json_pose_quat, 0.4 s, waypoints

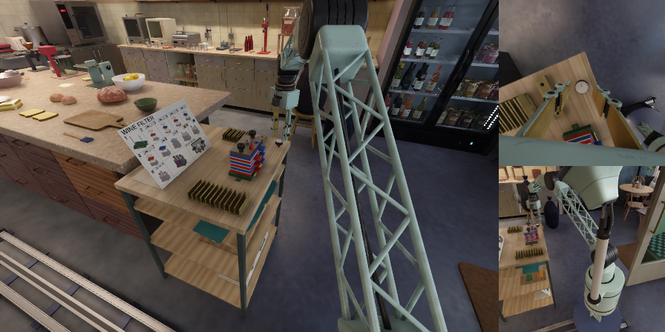R 972 -250 927, 0 1 -100, -94 -35 0, 59. Base. Head -16 37. Camera 63 186 1465, 77 -23 -60, -28 -96 0
{"arm": {"position": [0.972, -0.250, 0.927], "rotation": [0.003, -0.823, 0.568, 0.001], "gripper": 0.059}, "base": [0.000, 0.000, 0.000], "head": [-0.286, 0.642]}

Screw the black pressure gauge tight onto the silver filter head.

{"arm": {"position": [0.972, -0.250, 0.904], "rotation": [0.003, -0.823, 0.568, -0.002], "gripper": 0.058}, "head": [-0.284, 0.643]}
